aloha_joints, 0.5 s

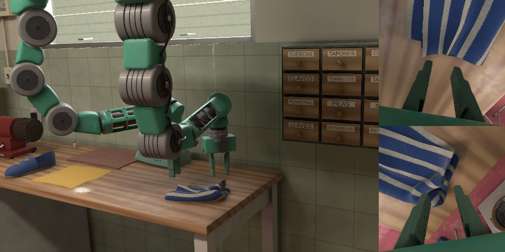R joints -11 -7 13 94 136 124 95, 404 -155 80, 0 0 -100, 79 -61 0, 40. L joints -31 -17 37 74 142 115 98, 360 17 62, 0 0 -100, -97 -24 0, 32. Torso joints 509. Base. Camera -844 -1056 579, 76 62 -20, 63 -78 -5
[-0.547, -0.298, 0.641, 1.293, 2.480, 2.000, 1.702, 0.31, -0.200, -0.122, 0.233, 1.632, 2.379, 2.172, 1.666, 0.38, 0.509, 0.000, 0.000, 0.000]

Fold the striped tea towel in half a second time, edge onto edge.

[-0.513, -0.220, 0.604, 1.221, 2.503, 1.956, 1.712, 0.31, -0.212, -0.010, 0.187, 1.538, 2.413, 2.122, 2.090, 0.38, 0.509, 0.000, 0.000, 0.000]
